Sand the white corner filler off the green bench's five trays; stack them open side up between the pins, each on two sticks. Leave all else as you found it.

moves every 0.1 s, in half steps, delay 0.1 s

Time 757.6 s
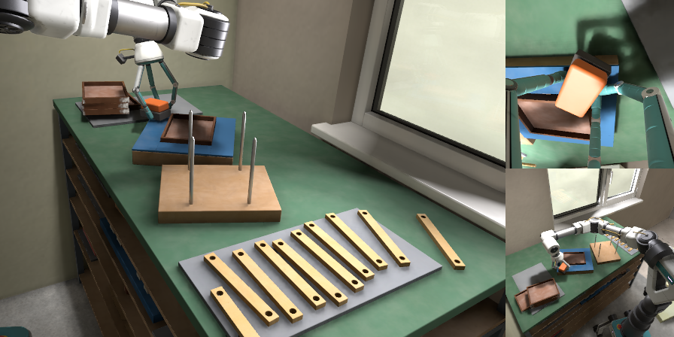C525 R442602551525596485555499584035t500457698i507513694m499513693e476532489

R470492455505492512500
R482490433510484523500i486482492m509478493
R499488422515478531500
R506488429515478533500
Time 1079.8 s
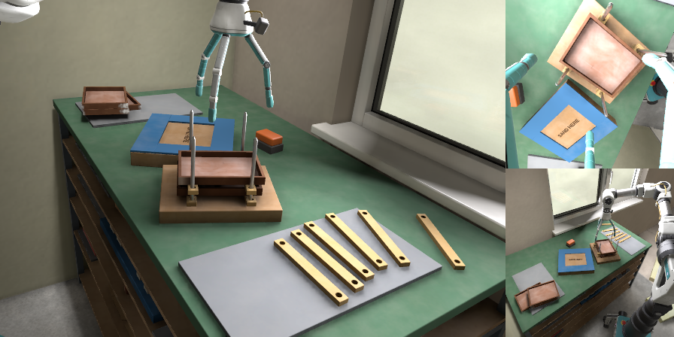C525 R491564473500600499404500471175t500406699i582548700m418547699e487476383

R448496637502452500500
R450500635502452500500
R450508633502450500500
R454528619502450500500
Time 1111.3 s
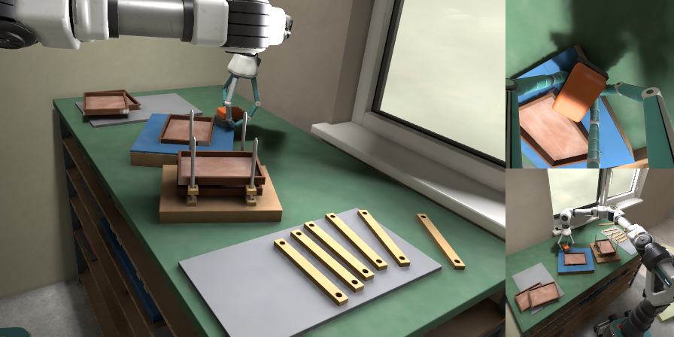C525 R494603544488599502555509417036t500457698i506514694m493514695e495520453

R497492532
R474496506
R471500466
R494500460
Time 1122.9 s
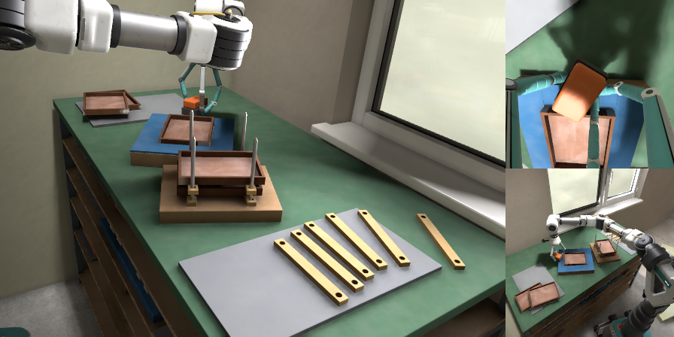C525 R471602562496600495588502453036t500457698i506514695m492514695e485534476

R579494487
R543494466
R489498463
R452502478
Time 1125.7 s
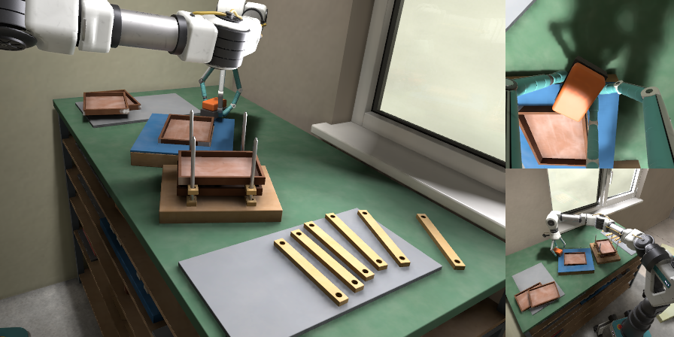C525 R483602560494600492585501448037t500456698i508513695m491513695e486533476

R474500504
R506494520
R527490510
R523492488
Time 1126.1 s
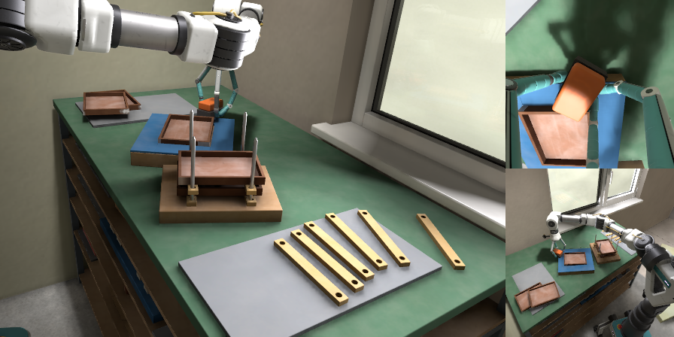C525 R481602561494600493585501448037t500456698i508513695m491513695e486533476

R490498475
R462502479
R474500504
R504496520
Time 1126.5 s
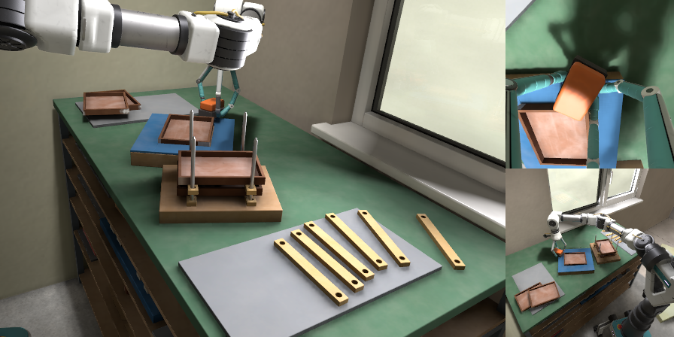C525 R480602559494600493585501448037t500456698i509512695m492513695e487533474

R527490510
R521492488
R490498475
R462502479
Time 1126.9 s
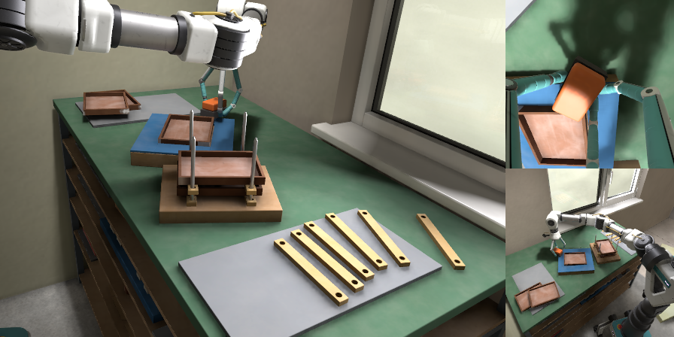C525 R483602560494600492585501448037t500456698i508513695m491513695e486533476

R474500504
R506496520
R527490510
R523492488
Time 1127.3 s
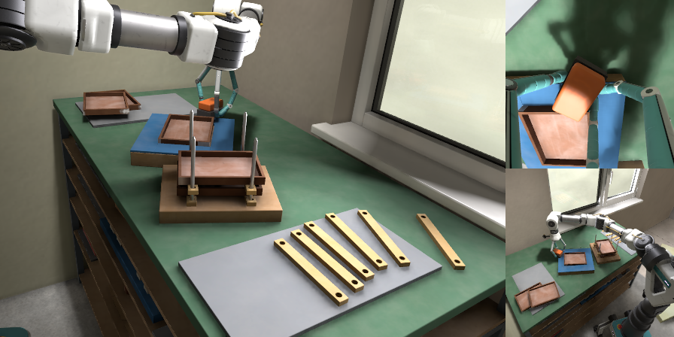C525 R481602561494600493585501448037t500456698i508513695m491513695e486533476

R488498475
R462500479
R474500504
R506496520
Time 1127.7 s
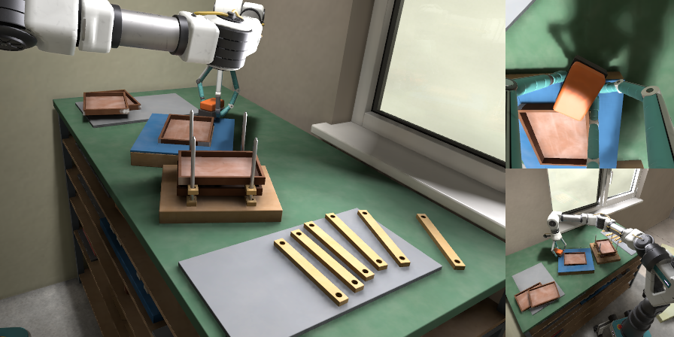C525 R480602559494600493585501448037t500456698i509512695m492513695e487533474

R527490510
R521492488
R490498475
R462502479
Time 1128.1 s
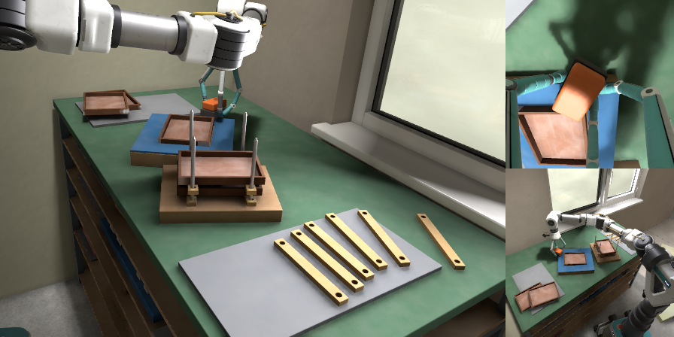C525 R483602560494600492585501448037t500456698i508513695m491513695e486533476

R474500504
R506496522i495476493m495476497
R527490510
R521492488
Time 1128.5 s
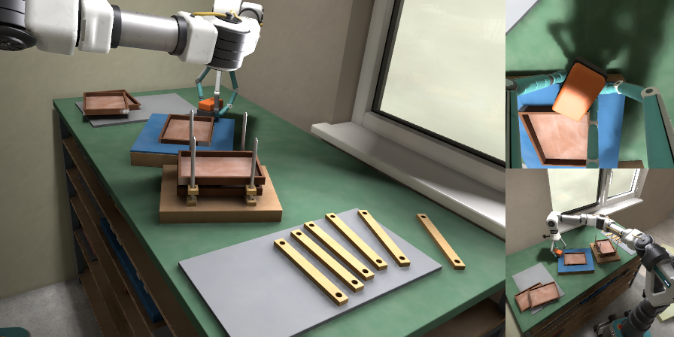C525 R481602561494600493585501448037t500456698i508513695m490513695e486534476

R490498473
R458502478t500538492i485483491m517483491
R454502506
R464498527i483483490m512482492
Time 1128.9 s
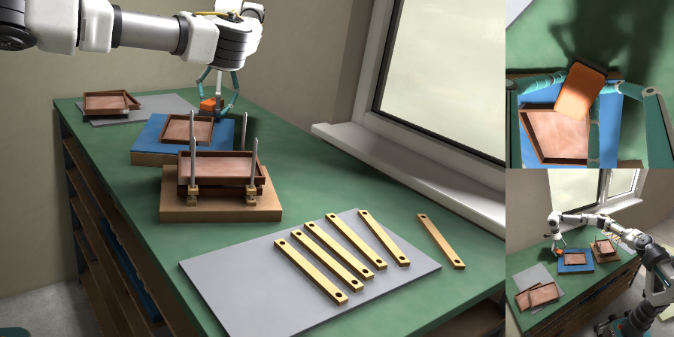C525 R480602559494600493585501448036t500458698i508514695m496515694e487533474

R460494526502494500500i484479490m507479493
R443494511506488497500m507477493
R425494491508484497500
R422494483508482497500i487478491m508477493
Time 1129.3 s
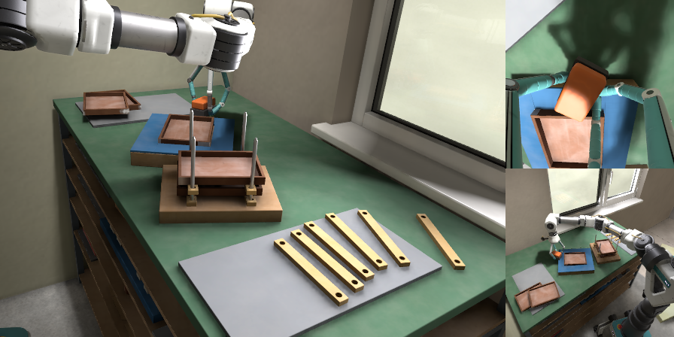C525 R472602563495600494587501451036t500459699i505515694m495516694e484535478

R442496485
hold
R488496495t500536491i488478491m507476493
hold
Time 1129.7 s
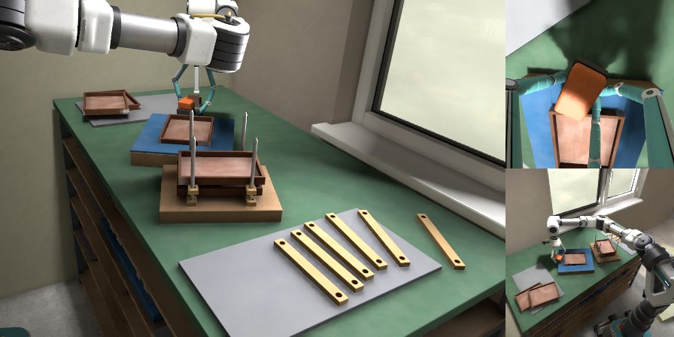C525 R464602561497600496590502457036t500459699i505515694m495515694e485535476

hold
hold
R534496503496508502500i489478492m506475494
R571496506492518505500
R599494509489526507500
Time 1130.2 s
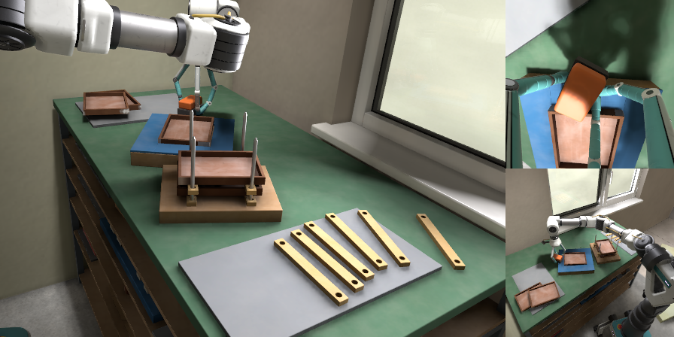C525 R466602561496600495589502455036t500458698i505515694m495515694e485535476

R601494507487528507500
R577494489490520505500i490478492m505475494
R543496470
R495500464
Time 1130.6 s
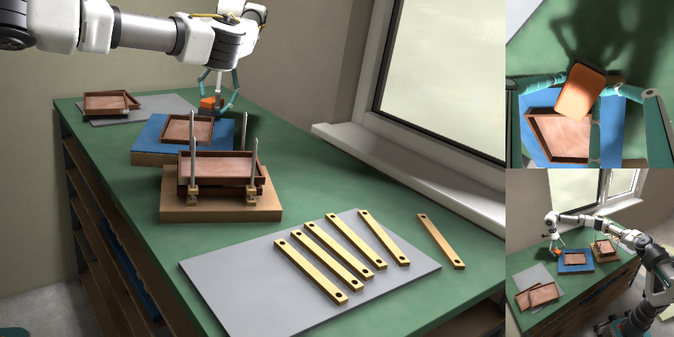C525 R481602562490599490582502443036t500458698i505515694m494515694e484535479

R464502477
R474500504m503475494
R504494522m499475496
R525490510
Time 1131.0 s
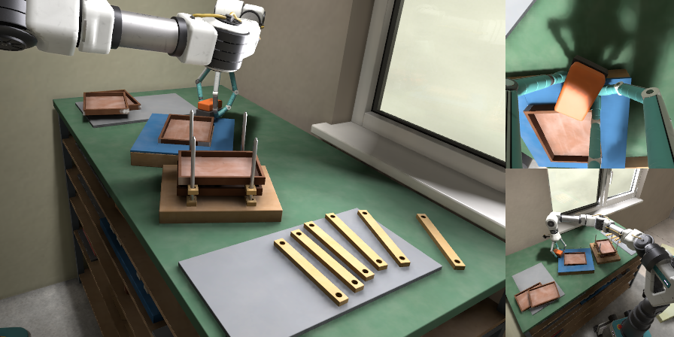C525 R479602560491599489582502443036t500458698i505514694m495515694e485534477

R521492486i492479493m502474495
R490498473
R462502479
R474502504
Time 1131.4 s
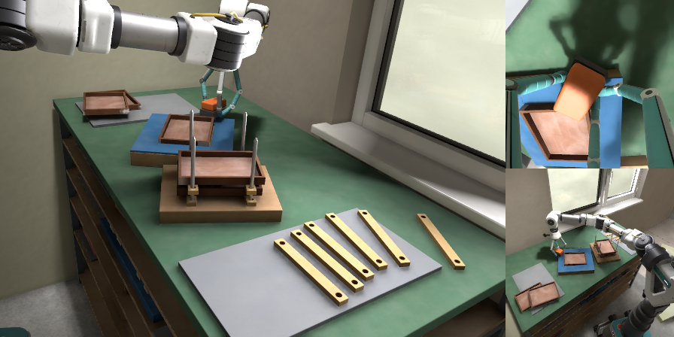C525 R481602559491599490582502442035t500457698i505513694m495514694e485534477

R504496522m498474496
R527490510
R523492486i494479494m502474494
R490498473
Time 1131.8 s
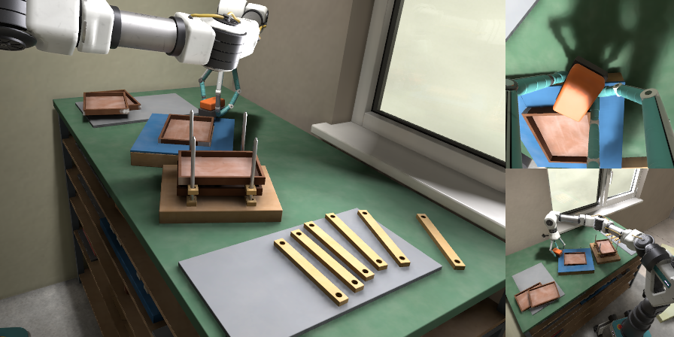C525 R482602561490599489582502443035t500457698i503514694m493514695e484535479

R462502479
R474500504e491502515
R504494522m497474496
R525488510
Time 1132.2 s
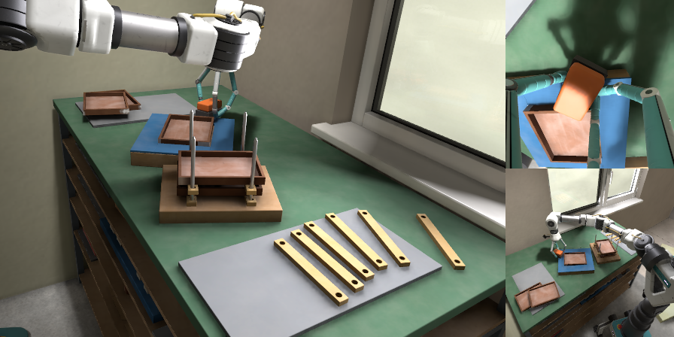C525 R479603560491599489582501443035t500457698i504513694m493514695e485534476

R521492488i496479494m501474494
R488500473
R462504479
R474500504
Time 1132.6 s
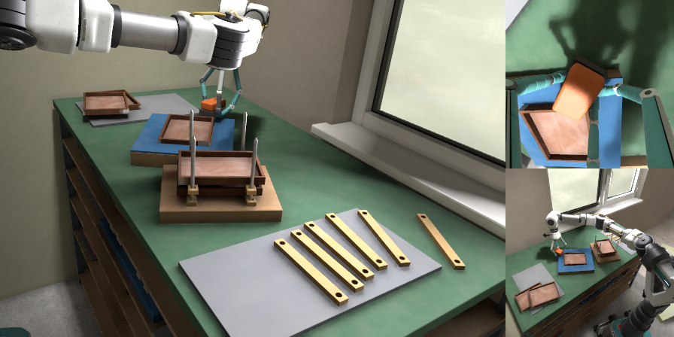C525 R481602559491599490582502442035t500456699i505513694m494513694e485533477

R504494520t500539490m496474496
R527490510
R523492488i497479495m500473495
R490500475
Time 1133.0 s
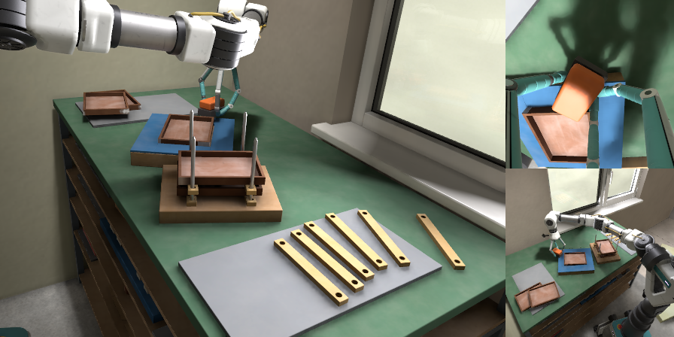C525 R481602561490599489582502443035t500457698i503513694m492513694e484534479

R460502479i499479495
R454502506
R464496525500498500500m496474496
R460492524504490498500
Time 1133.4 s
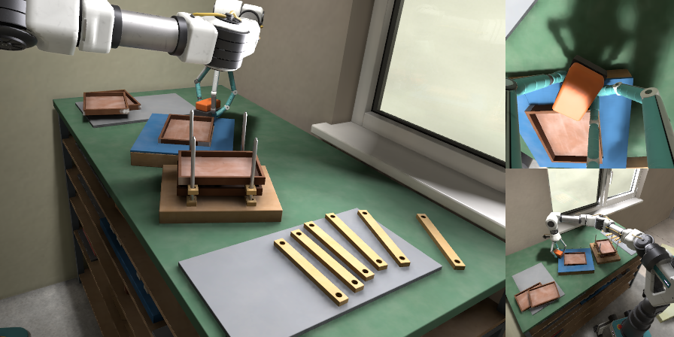C525 R477603560491599489582502443035t500456698i504512694m493513694e485534477

R445492511510482495500
R427494493513474493500i499479495m499474495
R424494483513474493500
R442494485510480495500
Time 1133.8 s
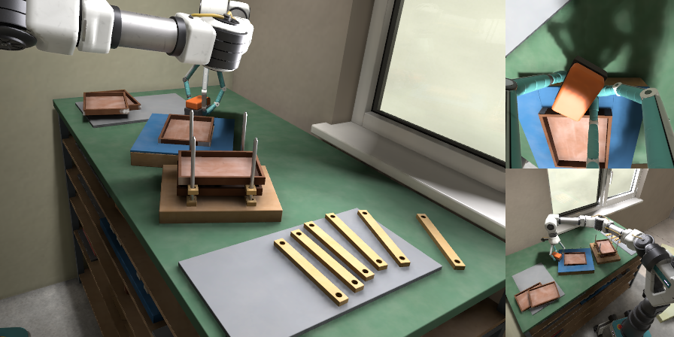C525 R469602562495600494587502451035t500456698i504512694m492513695e484535478

hold
Ri500478495
hold
hold
R534496503494508505500
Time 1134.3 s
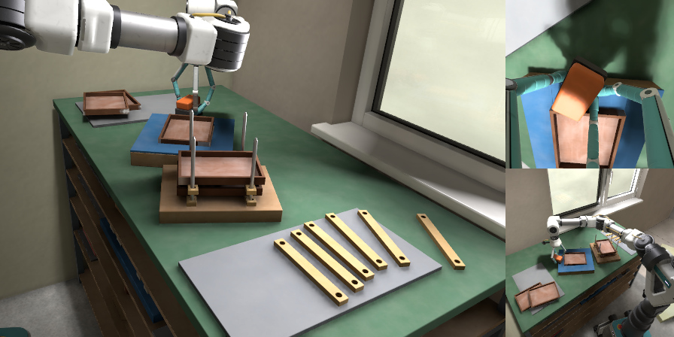C525 R464602561497600496590501457035t500456698i504512694m492513695e485534476

R573496507489518507500i501478496m499475496
R603496511485524509500
R607496506485524509500
R579494489488518505500
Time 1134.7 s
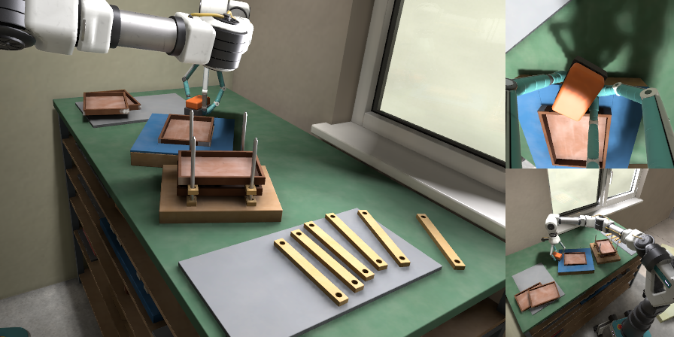C525 R473602562493599492587502451035t500456698i504512694m492513695e484535478

R545494470
R495498466i502477496
R462502477
R474500504
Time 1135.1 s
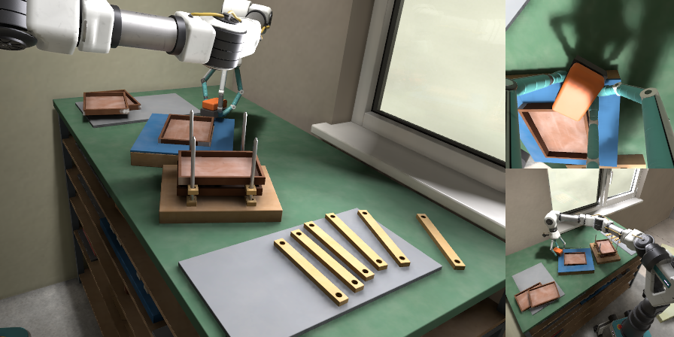C525 R483602559489599488583502444035t500456698i505512694m493512695e484534478

R504494522i497478495m494476497
R527490510
R523492486
R490500473
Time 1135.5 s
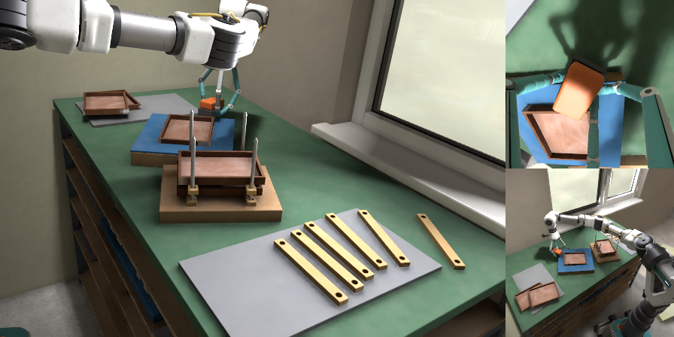C525 R482602561490599487583501444035t500455698i506512694m493512695e483534480

R462502479502500500500i500477495
R474500504
R504494522
R525490510
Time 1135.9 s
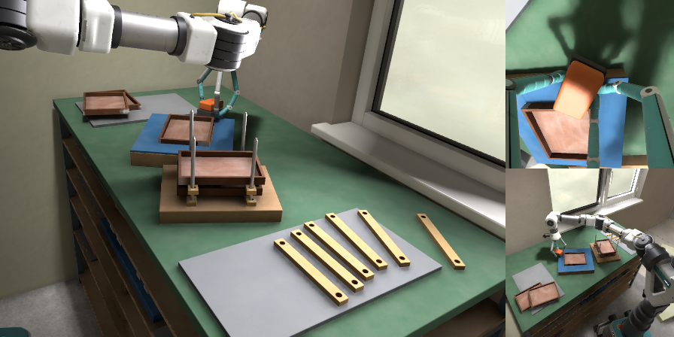C525 R479602559490599488583502444035t500455698i507511695m494512695e485534478

R521492488
R490500473
R460502479
R457502508
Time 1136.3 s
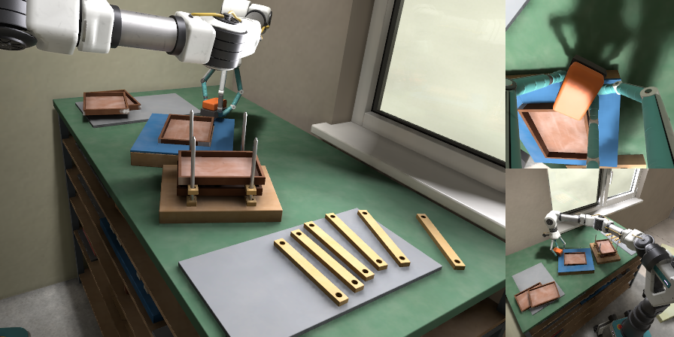C525 R482602559490599488583502444035t500455698i507511695m494512695e485534478

R464498527500498500500i496477494m493477497
R460492526506492497500
R443492509511484493500
R423494491515476491500
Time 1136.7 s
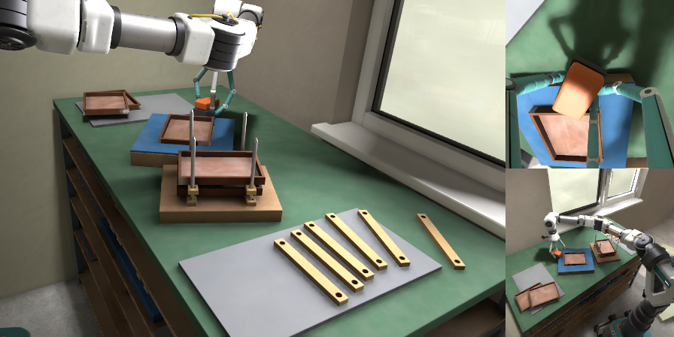C525 R476602562490599488583502445035t500455698i505512694m492512695e483535480

R420494483515476491500i500476495m497477496
R441496487512482495500
R465496493
R488496495
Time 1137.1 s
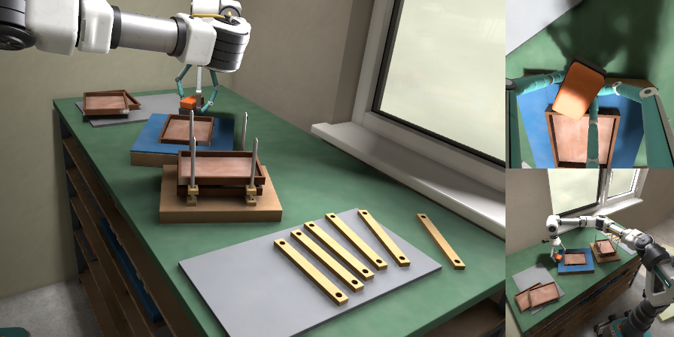C525 R465602561497600496590501456035t500455698i505512694m492512695e485535477

hold
hold
hold
R536496501494508503500
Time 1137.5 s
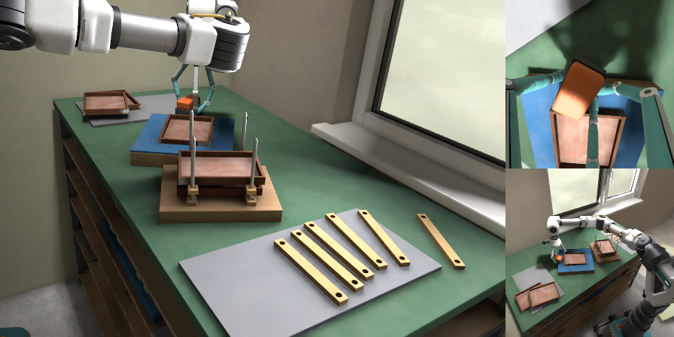C525 R464602561496600496590502457035t500455698i505512694m492512695e485535476

R573496504491518507500
R603494507487524509500
R607494502485526509500
R581494489488518505500
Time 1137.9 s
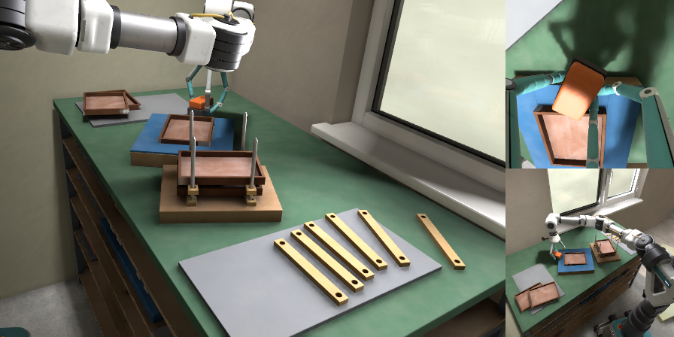C525 R475602562492599492586503449035t500455698i505512694m492512695e485535478

R544496472
R497500468
R464504477
R456502506
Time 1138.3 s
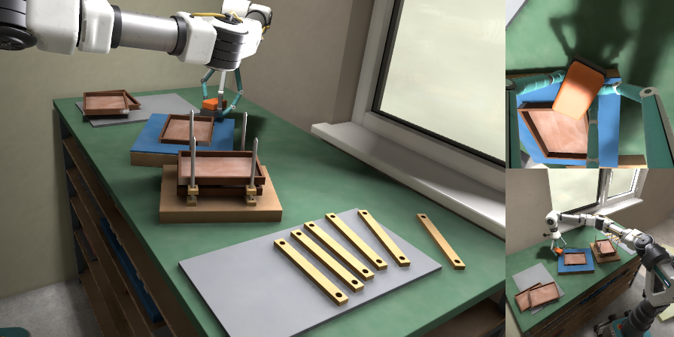C525 R482602559490599489582502443035t500455698i506511695m493512694e485534477

R462498525500498498500
R456492524506492497500
R439494510511484493500
R423494493515476493500
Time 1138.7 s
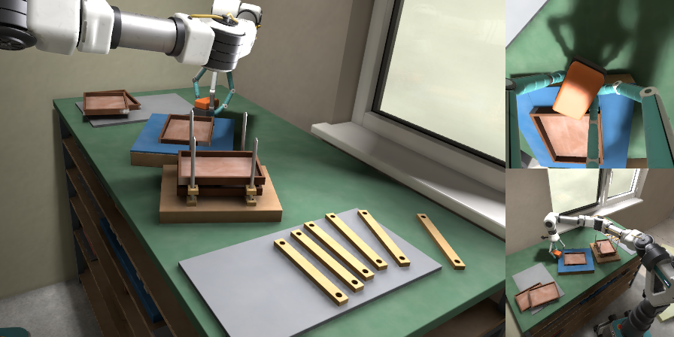C525 R476602562491599489584502445035t500455698i506511695m492512695e483535480

R418494485515474493500
R441494487512480495500
R465496493506490497500
hold
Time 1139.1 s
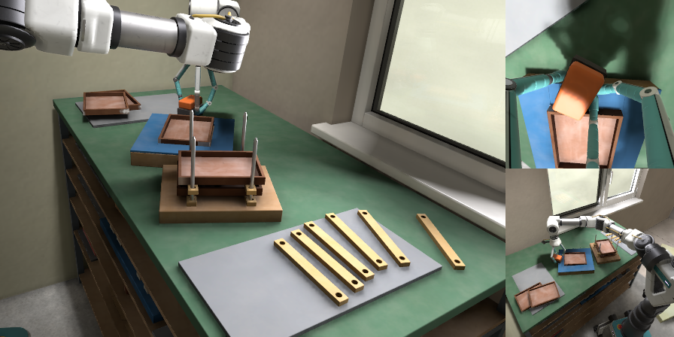C525 R464602561496600496590502457035t500455698i506511695m492512695e485535476

hold
hold
hold
R496496500500494500500
R496496504500486502500
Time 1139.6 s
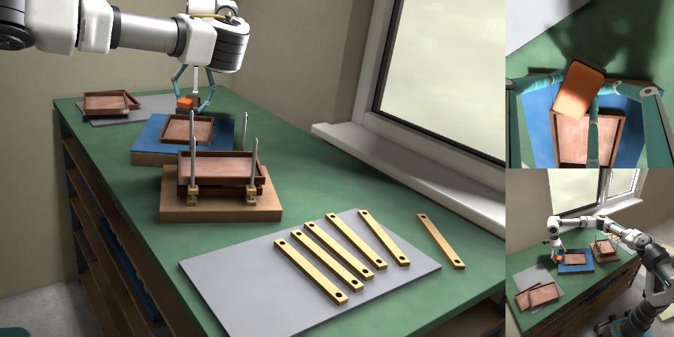C525 R464602561496600496590502457035t500455698i506511695m492512695e485535476

R493496509500474502500
R491496513500466502500
R487496515500458502500
R485496517500454502500
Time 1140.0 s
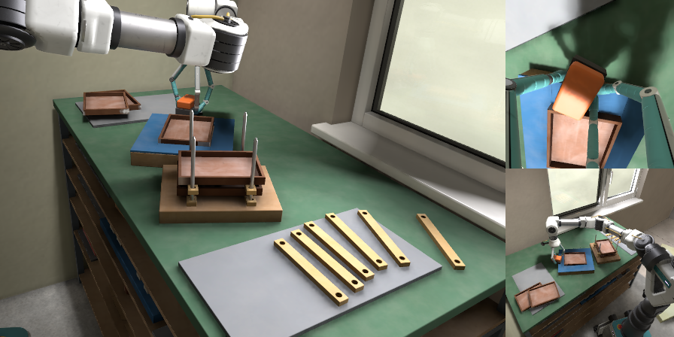C525 R463602563496600496596503471035t500455698i506511695m492512695e484535478

R487496517500452502500i498477494m496477497
R487496517500452502500
R487496517500452502500
R485496517500452502500
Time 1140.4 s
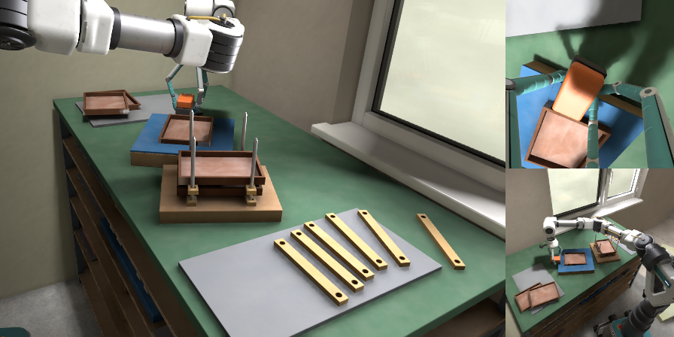C525 R461602566496600494600504497035t500455698i506511694m492512695e482536482

R485496517500452502500
R487496517500452502500
R487496517500454502500
R487496515500458502500
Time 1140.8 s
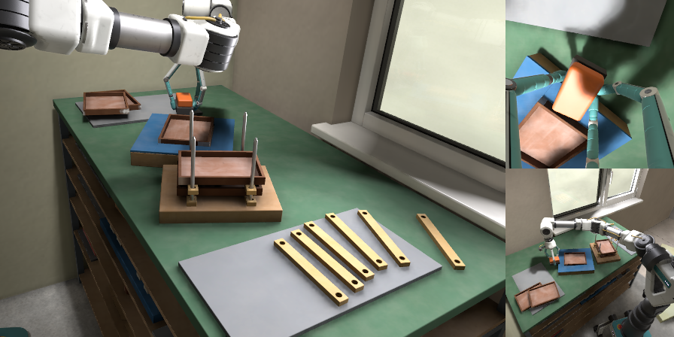C525 R459602569496600493597505525035t500455698i506512694m492512695e479537486

R489496513500466502500
R491496509502474502500
hold
hold
